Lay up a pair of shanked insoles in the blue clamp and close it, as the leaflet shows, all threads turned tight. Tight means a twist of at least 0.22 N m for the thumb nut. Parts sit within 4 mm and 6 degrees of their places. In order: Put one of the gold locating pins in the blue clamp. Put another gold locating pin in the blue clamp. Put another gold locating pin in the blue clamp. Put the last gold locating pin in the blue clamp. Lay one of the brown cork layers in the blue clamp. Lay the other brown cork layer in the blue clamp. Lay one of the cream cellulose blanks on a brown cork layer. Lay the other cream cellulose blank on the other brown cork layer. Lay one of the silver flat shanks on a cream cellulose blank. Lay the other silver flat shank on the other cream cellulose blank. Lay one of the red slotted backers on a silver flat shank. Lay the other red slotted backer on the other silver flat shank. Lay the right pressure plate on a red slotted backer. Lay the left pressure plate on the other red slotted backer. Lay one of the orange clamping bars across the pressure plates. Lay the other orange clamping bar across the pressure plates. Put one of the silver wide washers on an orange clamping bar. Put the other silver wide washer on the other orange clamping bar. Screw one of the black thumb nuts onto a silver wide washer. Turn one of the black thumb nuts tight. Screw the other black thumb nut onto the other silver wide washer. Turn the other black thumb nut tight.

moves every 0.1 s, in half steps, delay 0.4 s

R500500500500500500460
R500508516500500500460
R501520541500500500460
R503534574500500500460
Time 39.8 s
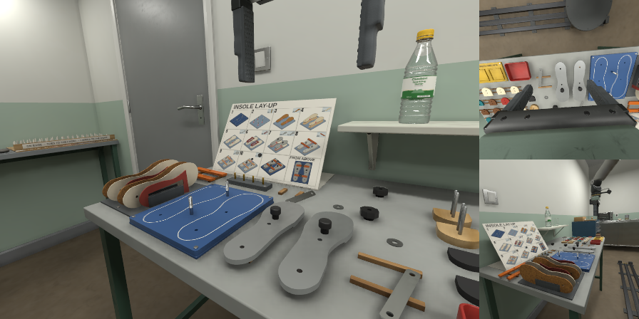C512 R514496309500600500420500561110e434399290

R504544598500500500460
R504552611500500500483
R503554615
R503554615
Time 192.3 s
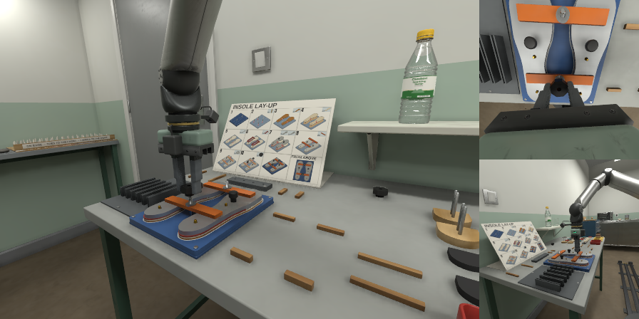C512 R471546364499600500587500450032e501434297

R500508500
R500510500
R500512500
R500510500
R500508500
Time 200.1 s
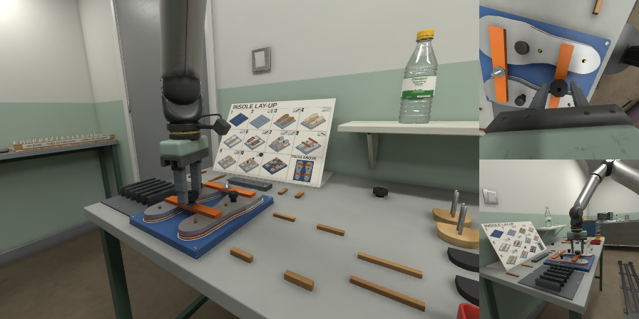C512 R472550364499600500476500403044e488425305

R500500500502488501500
hold
hold
R499500502500500500460
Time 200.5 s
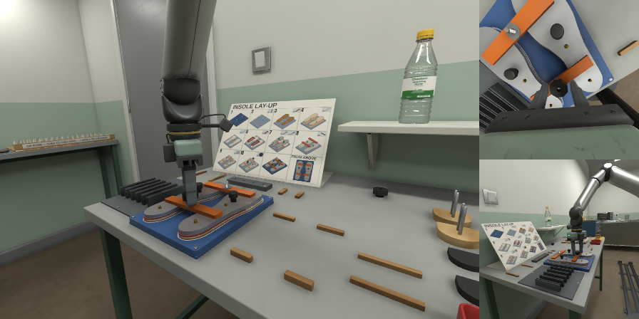C512 R472550364500600499537499407044e495430302

R500500500500500500460
R500500500500500500467
hold
R500500500500506500500
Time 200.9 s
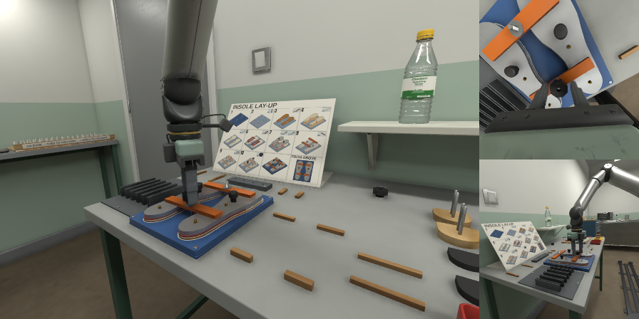C512 R472550364499600500539500408043e496430302

R500500500500528500500
R500500500498552499500
R500500500498578499500
R500500500500596500500
R500500500498602499500
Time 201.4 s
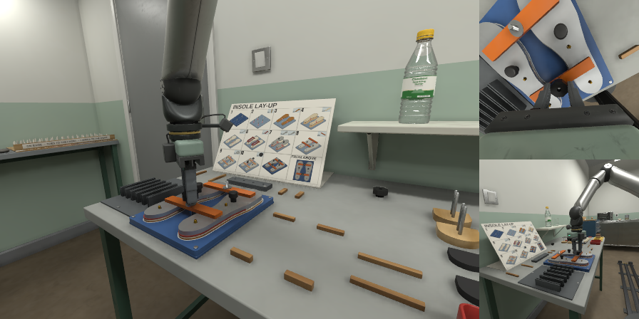C512 R472550364499600500537500407032e496430302

R500500500498604499500e465482515
R500500500498604499500
R500500500497604500500
R500500500497604500500
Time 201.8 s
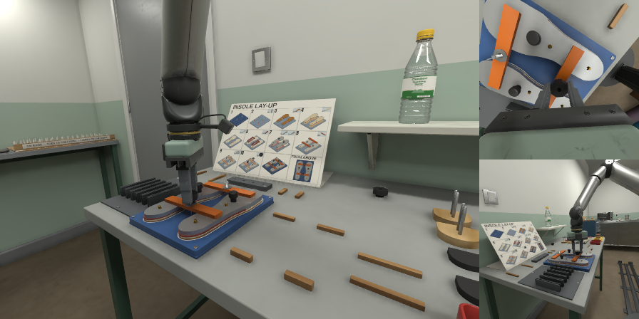C512 R472550364499600500483500401032e490426304

R500500500497604500500
R500500500499604502500
R500500500499604502500
R500500500499604502500
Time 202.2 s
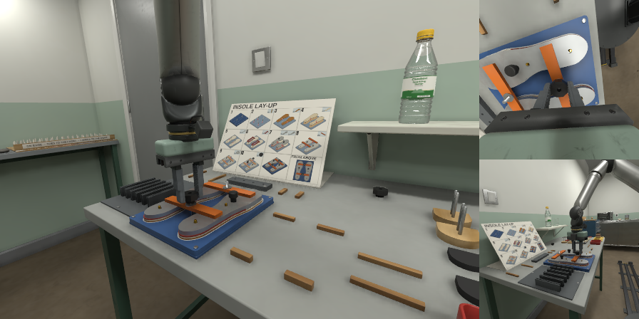C512 R472550364500600500418500443032e481422308

R500500500499604502500
R500500500499604502500
R500502500499602502500e474496513
R500502500499602502500
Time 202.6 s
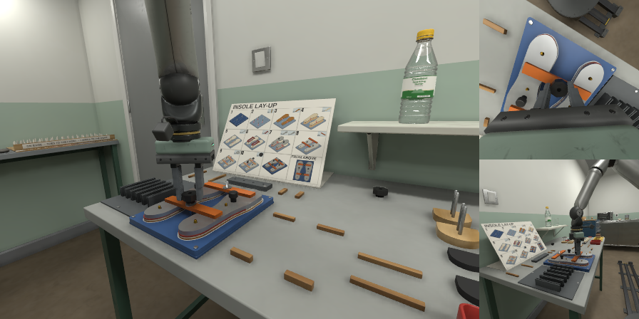C512 R472550364500600500402500519032e472418311

R500502500499604502500
R500502500499604502500
R500502500499604502500
R500502500499604502500
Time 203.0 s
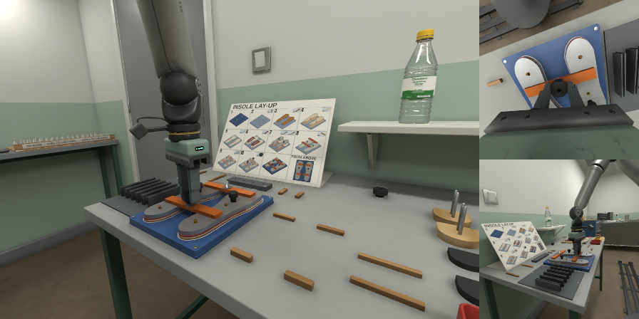C512 R472550364500600500444500583032e464416314

R500502500500604500500
R500502500500604500500e473502512
R500502500499604502500
R500502500500604500500
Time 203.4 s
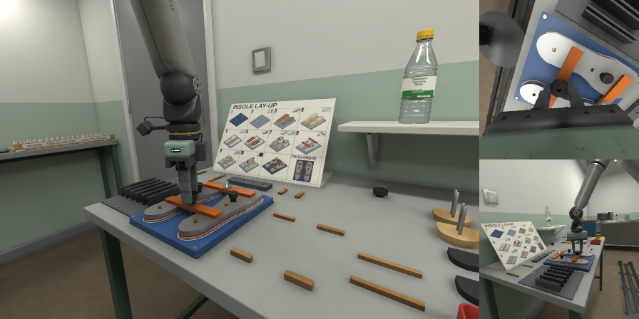C512 R472551364500600500520500598032e456416318

R498502499500602500500
R498502499499604502500
R498502499499600502500
R498502499499586502500
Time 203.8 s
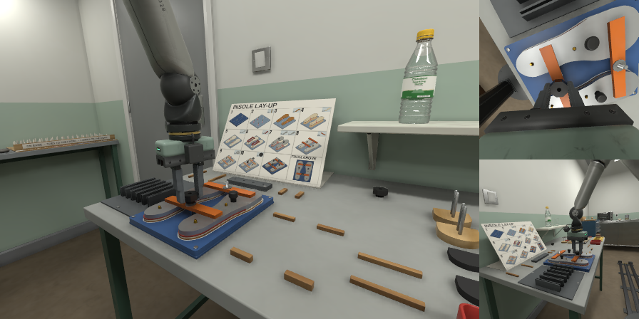C512 R472551364500600500584500554032e449416320

R498502499499566502500e458512518
R498502499499536502500
hold
hold
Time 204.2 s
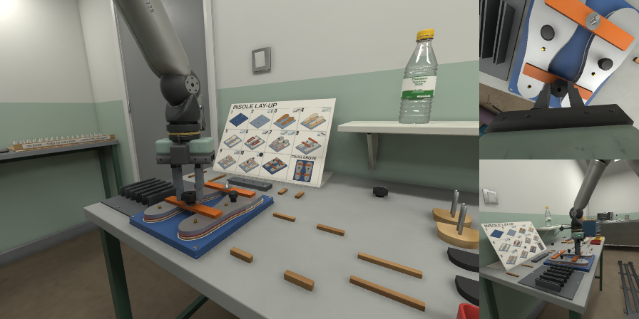C512 R472551364500600500598500479032e441417323

R498502499499500502512
hold
hold
hold
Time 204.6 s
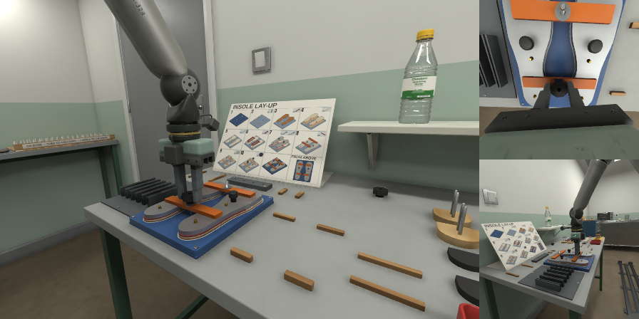C512 R472551364500600500587500450032e435418326

R502498501500494500500
R502498501500472500500
R500500500500444500500
R501500498500418500500
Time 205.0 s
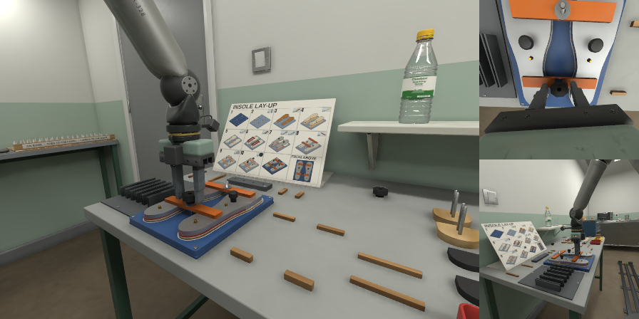C512 R472551364499600500586500450044e435419326

R500500500500400500500
R500500500502392501500
R500500500502390501500
R500500500500390500500
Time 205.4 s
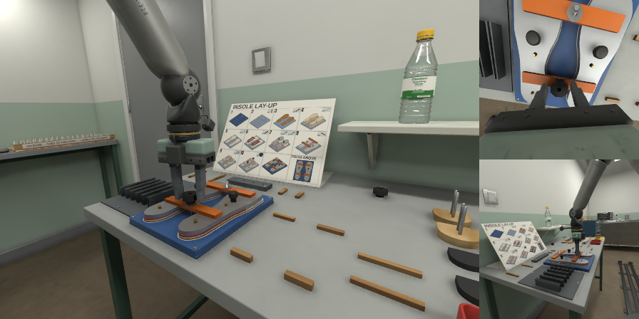C512 R472551364500600500595500470044e437418325

R500500500500390500500
R500500500502392501500
R500500500502392501500
R500500500500392500500e542500485
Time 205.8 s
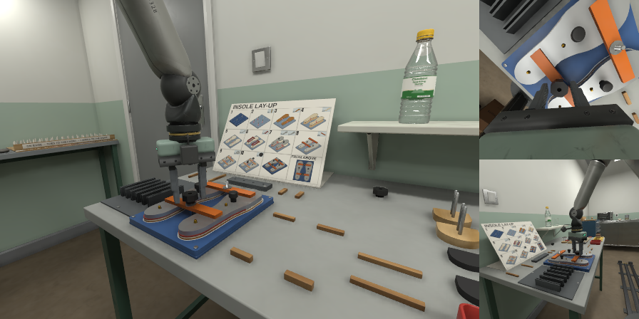C512 R472551364500600500588501547044e445416322

R500500500500392500500
R501500498500392500500
R500500500500392500500
R500500500499392502500
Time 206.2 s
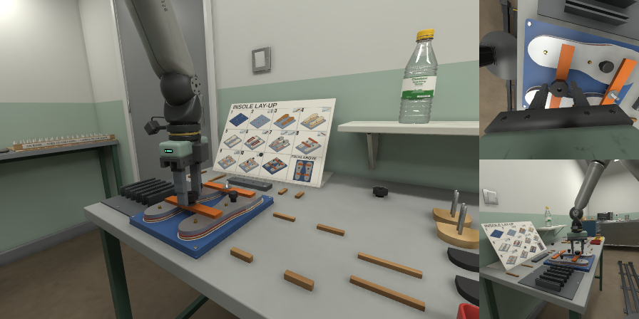C512 R472551364500600500525500597044e453416319

R500500500499390502500
R500500500502390501500
R500500500502392501500
R500500500500392500500
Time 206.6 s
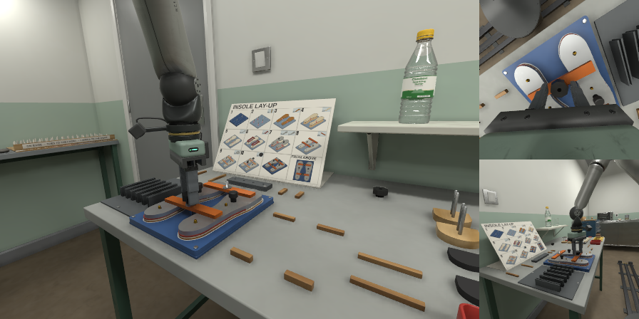C512 R472551364500600500445500584044e461416316

R500500500500392500500e542514482
R500500500500392500500
R500500500502392501500
R499500502502390501500
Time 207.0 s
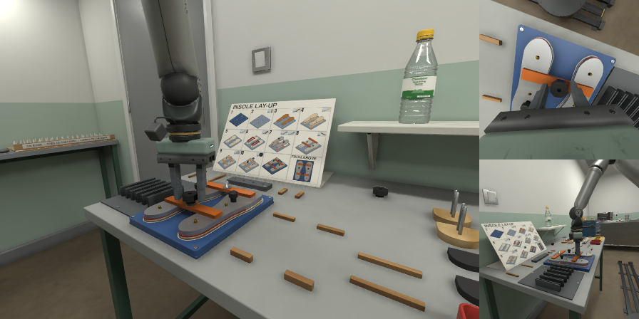C512 R472551364499600500401499515044e470418312

R500500500500390500500
R500502500500392500500
R500500500500396500500
R501500498502410501500e538522484
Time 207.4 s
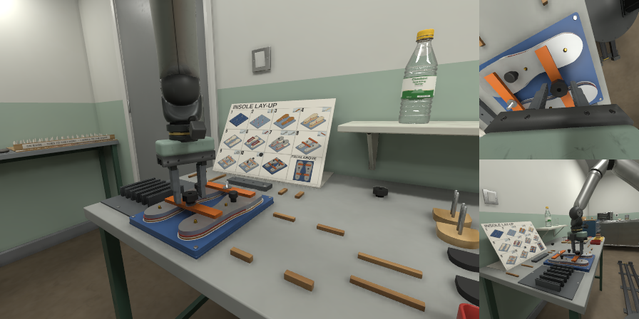C512 R472551364499600500422499437044e479421309

R500500500502430501500
R500500500500460500500
hold
hold
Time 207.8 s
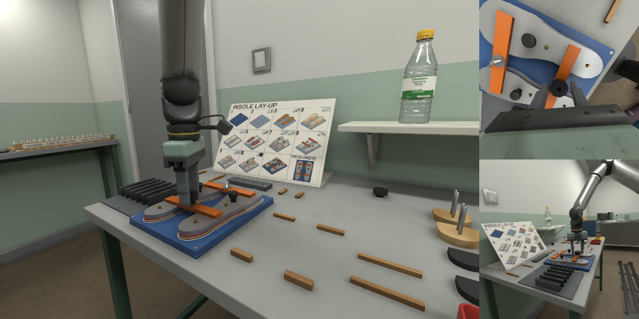C512 R472551364500600499493499400044e487425306

hold
R500500500500500500460
R500500500500500500460
R500500500500500500460
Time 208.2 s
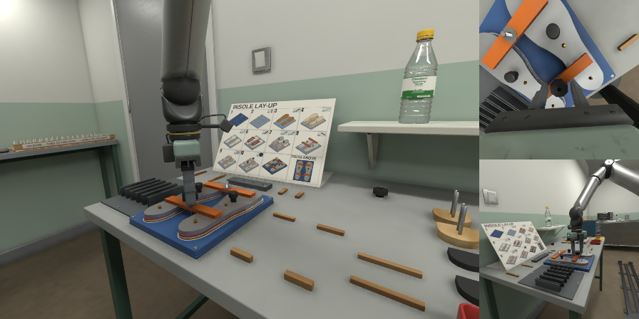C512 R471551364500600499527500404044e491427304

R500500500500500500490
R500502500500516500490
R500502500500542500490
R500502500500570500500
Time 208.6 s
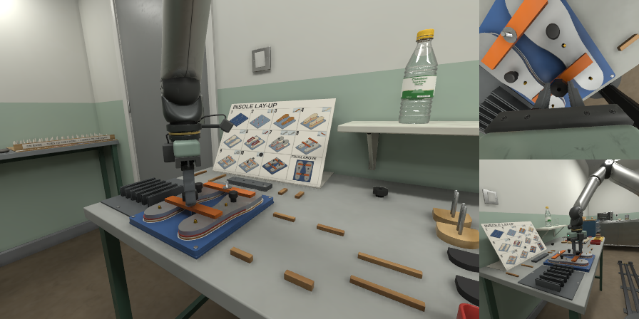C512 R472551364500600499526500404032e491427304

R500502500500594500500
R500502500500606500500
R500502500500608500500e465482515
R500502500498610499500
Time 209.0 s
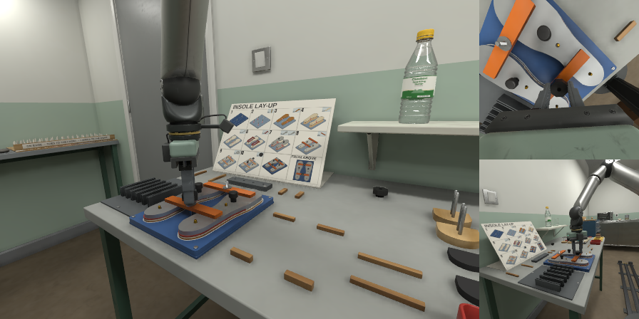C512 R472551364499600500505500400032e490426305

R500502500498610499500
R500502500498608499500
R501502498498608499500
R500502500497610500500
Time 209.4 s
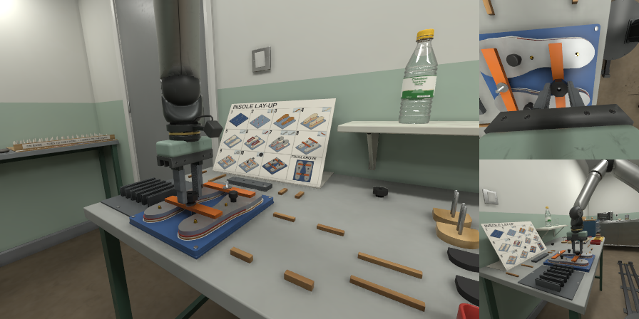C512 R472551364499600500432500426032e482422308

R498502499497610500500
R498502499497610500500
R498502499499610502500
R498502499499610502500
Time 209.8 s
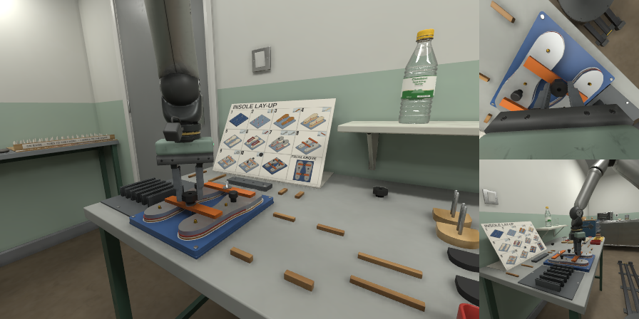C512 R472551364500600500400500500032e473418311

R498502499499608502500e472498513
R498502499499608502500
R498502499499608502500
R498502499499610502500
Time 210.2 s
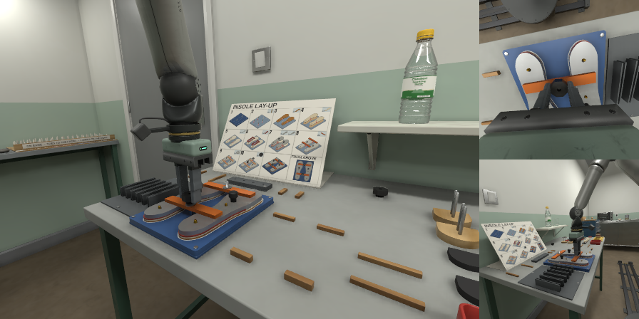C512 R472551364500600500434500575032e464416315

R498502499499610502500
R498502499499608502500
R498502499499608502500
R498502499499610502500
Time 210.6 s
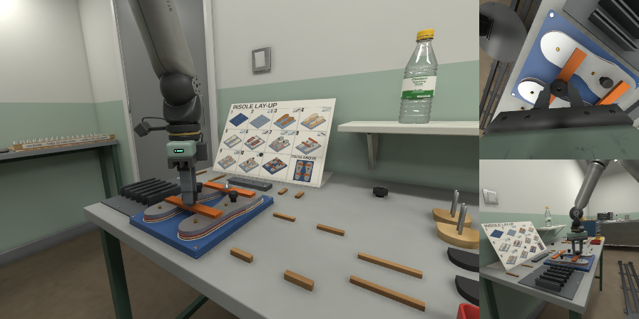C512 R472551364500600500510500599032e456416318

R498502499499610502500e470506512
R498502499499608502500
R500502500499608502500
R500502500499598502500
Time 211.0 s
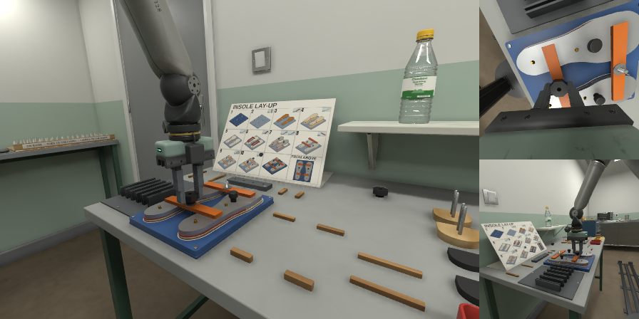C512 R472551364500600500581500559032e447416321

R500502500499582502500
R500502500499554502500
R500502500499524502500
hold
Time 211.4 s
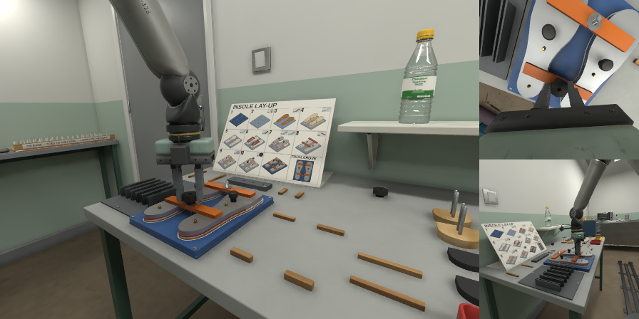C512 R472551364500600500598500481032e439417324

hold
R500502500499498502512
hold
hold
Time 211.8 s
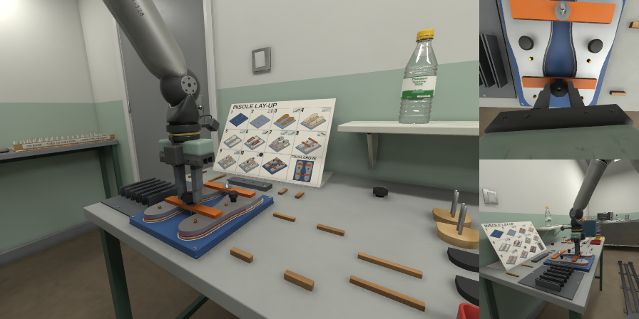C512 R472551364500600500586500449032e434419326

hold
R500500500500494500500
R500500500500474500500
R500500500500448500500
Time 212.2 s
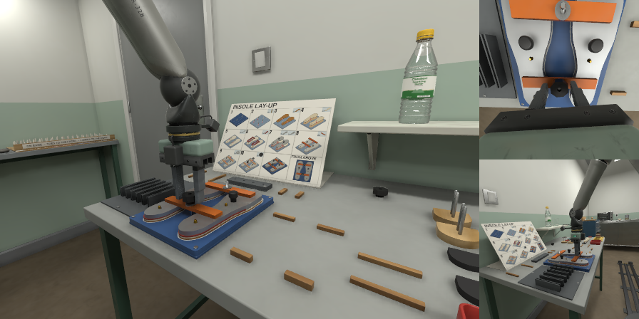C512 R472551364500600500586500450044e434419326

R500500500502424501500
R500500500502408501500
R500498500500400500500
R500500500500398500500
